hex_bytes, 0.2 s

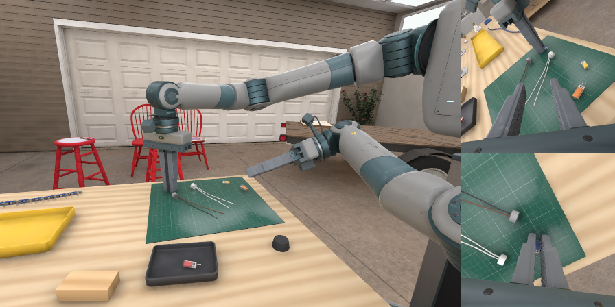R -167 269 611, 2 100 5, -93 0 37, 9. L 65 205 578, -91 41 1, 18 36 92, 40. Camera 282, 1 26 97, 100 -3 0

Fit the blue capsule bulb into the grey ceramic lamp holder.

7FF80375C80E801870FF4800801800800800800AF9
